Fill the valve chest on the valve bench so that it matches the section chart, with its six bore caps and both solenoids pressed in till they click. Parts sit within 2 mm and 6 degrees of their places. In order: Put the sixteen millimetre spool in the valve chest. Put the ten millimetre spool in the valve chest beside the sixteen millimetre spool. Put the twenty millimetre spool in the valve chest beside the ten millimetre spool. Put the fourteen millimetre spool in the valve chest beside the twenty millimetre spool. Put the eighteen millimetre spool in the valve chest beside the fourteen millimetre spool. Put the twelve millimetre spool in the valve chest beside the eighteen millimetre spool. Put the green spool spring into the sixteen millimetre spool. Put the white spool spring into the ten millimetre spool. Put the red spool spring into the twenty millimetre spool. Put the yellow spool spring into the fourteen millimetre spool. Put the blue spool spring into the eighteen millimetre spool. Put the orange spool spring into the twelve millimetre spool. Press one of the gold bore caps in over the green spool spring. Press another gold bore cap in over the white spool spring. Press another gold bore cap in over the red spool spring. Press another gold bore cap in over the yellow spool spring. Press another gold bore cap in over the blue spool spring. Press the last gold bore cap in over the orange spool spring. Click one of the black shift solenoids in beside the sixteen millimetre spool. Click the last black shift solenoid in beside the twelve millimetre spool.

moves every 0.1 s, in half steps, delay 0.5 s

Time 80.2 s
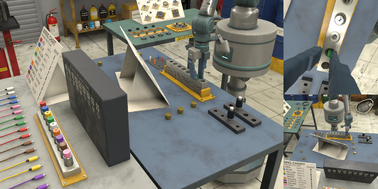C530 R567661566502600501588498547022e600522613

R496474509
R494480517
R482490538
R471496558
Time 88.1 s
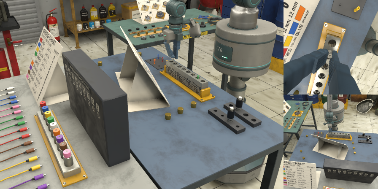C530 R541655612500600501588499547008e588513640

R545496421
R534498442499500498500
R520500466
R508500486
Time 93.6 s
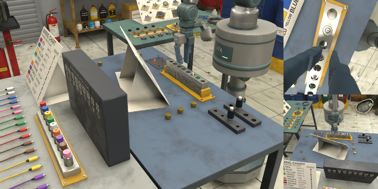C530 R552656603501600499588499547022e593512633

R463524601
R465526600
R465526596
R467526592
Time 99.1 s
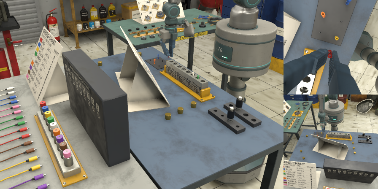C530 R538663637500600500588500547008e579515653

R537484399
R537486399
R535488404499500498500
R531490413
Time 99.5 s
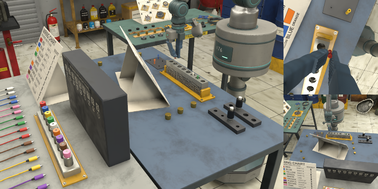C530 R546656616500600501588499547008e588511643

R523494436
R515498462
R506500483
hold
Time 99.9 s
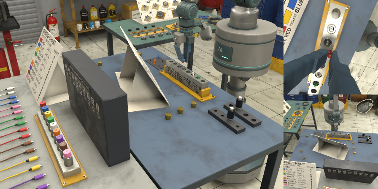C530 R553654595501600501588499547008e595512632

R501498502
hold
hold
hold
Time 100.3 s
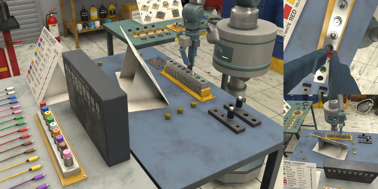C530 R558653583501600501588498547008e598514625

R500498504
R499498505
hold
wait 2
R502506503
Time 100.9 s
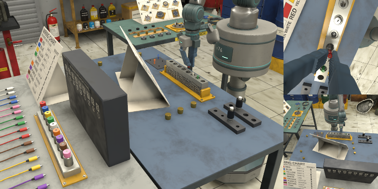C530 R558653582501600501588498547008e598514625

R502514503501500497500
R502516503
R501514502
R501518502
R502520503
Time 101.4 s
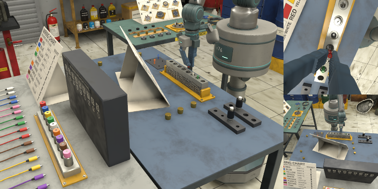C530 R558653583501600501588498547008e598514625

R502518503
R501512502
hold
hold
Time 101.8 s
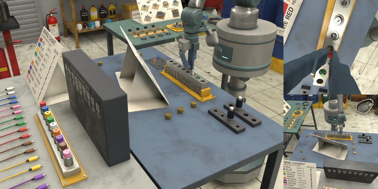C530 R558657583503600501588497547008e596516623

hold
R500498504500500500514
hold
hold
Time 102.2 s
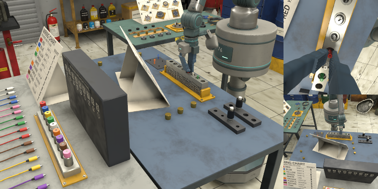C530 R558661583503600501588497547008e594519622

hold
hold
hold
R504498502
R506498503
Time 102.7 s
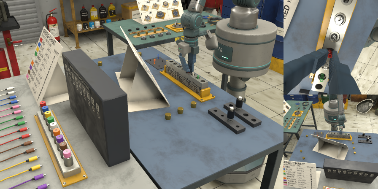C530 R558661583503600501588497547011e594519622

R507496505
R505492504
R501484506
R499476510
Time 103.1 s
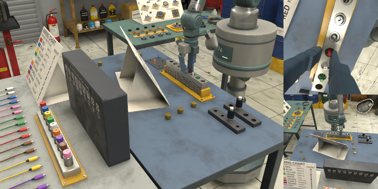C530 R558661583503600501588497547022e594519622

R493474527
R484478553498500501500
R477488580
R470494597
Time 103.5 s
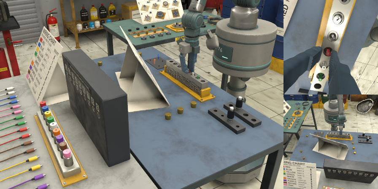C530 R559661583503600501588497547022e595519622

R466500607501500502500
R466502609
R468506610501500502500
R468510610501500502500
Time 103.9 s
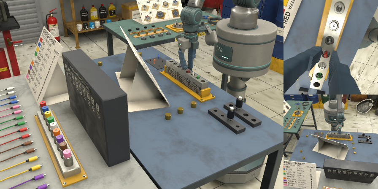C530 R557657589502600501588497547022e595515627

R467516608
R468526606501500502500
R468534601
R471540595501500502500
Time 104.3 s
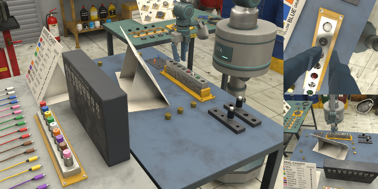C530 R550656607502600500588498547022e591512638

R478538575
R487534546
R495522519
R500510504
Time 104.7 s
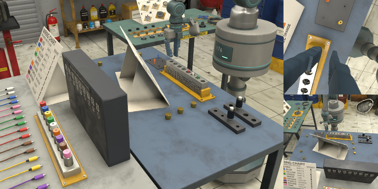C530 R542660633501600499588499547022e584512650

R503500501501500502500
hold
hold
R502508499
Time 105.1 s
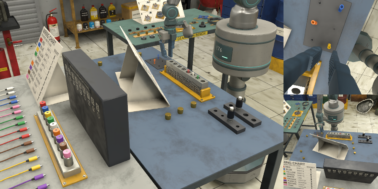C530 R537669648501600499588500547022e575518658

R502520499
R500532500
R500534500
R502526499
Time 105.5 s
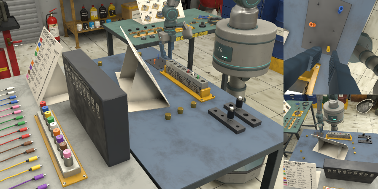C530 R537670649500600500588500547022e574519658

R501512497
R499504498
hold
hold
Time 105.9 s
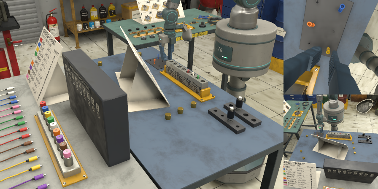C530 R536674649500600500588500547022e571522657

R502498499501500502478
hold
R503498498500500500500
R503498501
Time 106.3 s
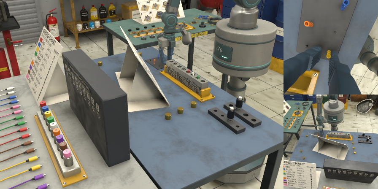C530 R536678649500600500588500547022e569525657

R503496501
R503488501
R502478499
R502472499
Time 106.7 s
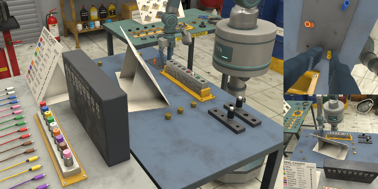C530 R536679649499600500588500548020e569525656

R503472501
R503482501
hold
hold
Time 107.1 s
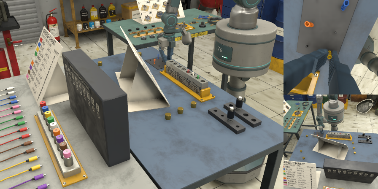C530 R536678649500600500588500547008e569525657

R502498499
hold
R503498498
R502498496
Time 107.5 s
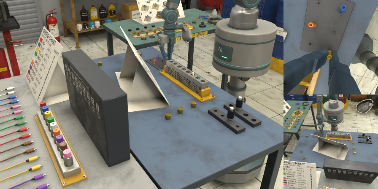C530 R536673649500600500588500547008e572521657

hold
hold
hold
R507490492
R509480479
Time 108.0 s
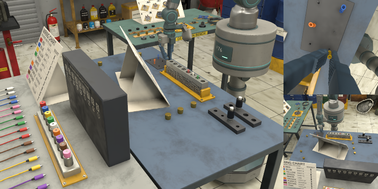C530 R536673649500600500588500547008e572521657

R514464460
R517452442
R524446429
R525446423499500498500
R525456423
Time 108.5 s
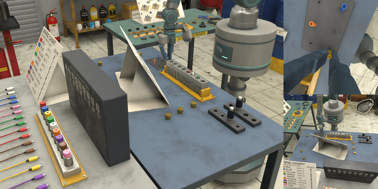C530 R536673648500600500588500547008e572521657

R524470424499500498500
R524478417
R526480409499500498500
R529482405
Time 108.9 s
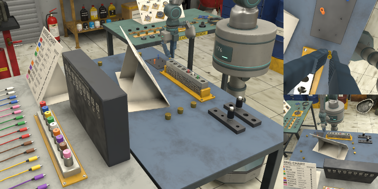C530 R540664637499600500588500547008e580515651

R529482405499500498500
R527484411
R524488422499500498500
R518494443
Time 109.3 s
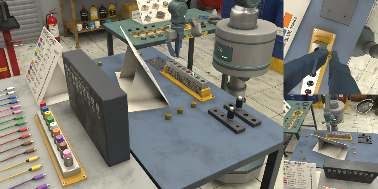C530 R545657620500600501588500547008e588511643

R511498466
R505498485
hold
hold
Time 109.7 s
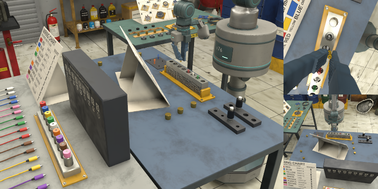C530 R551654600501600501588498547008e594512634

hold
hold
hold
R500498504
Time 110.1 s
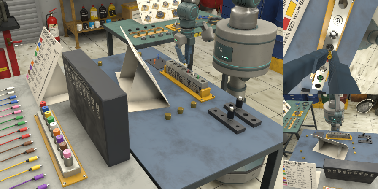C530 R553653591502600501588498547008e595513629

R499498505
hold
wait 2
R502506503502500499500
R501514506
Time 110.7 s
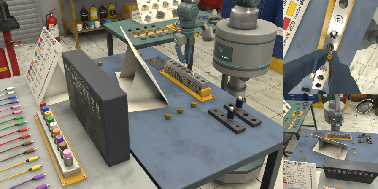C530 R553653591502600501588498547008e595513629

R500518504502500499500
R502516503
R502518503
R502520503
R501518502
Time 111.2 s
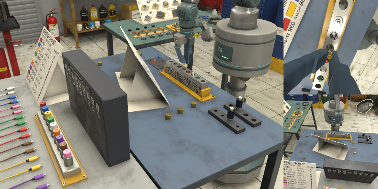C530 R553654591502600501588498547008e595514629

R501512502
R501504502
hold
hold
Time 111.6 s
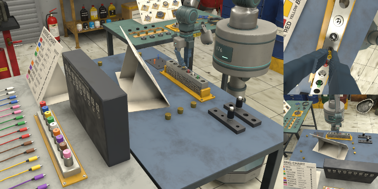C530 R553657592503600502588497547008e593516627

R501498502499500498514
hold
R501498502500500500500
hold
